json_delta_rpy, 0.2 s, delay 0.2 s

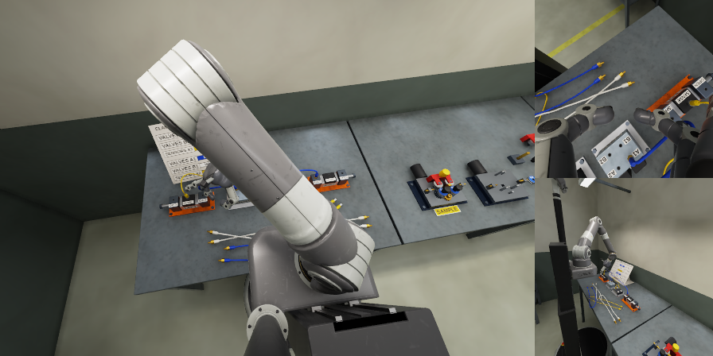R 342 296 191, -43 28 -86, 62 78 -5, 27, tips 0 -26 158, 30 125 157, 0 24 160, -30 99 176. Base. Head -7 62. Camera 7 144 978, 46 -6 -88, -13 -99 0

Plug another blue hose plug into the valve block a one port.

{"arm": {"position": {"x": -9.5, "y": 1.3, "z": -8.0}, "rotation": {"roll": -1.4, "pitch": -4.8, "yaw": 12.9}, "ring": {"ring_x": 0.0, "ring_y": 6.2, "ring_z": -9.3}}}
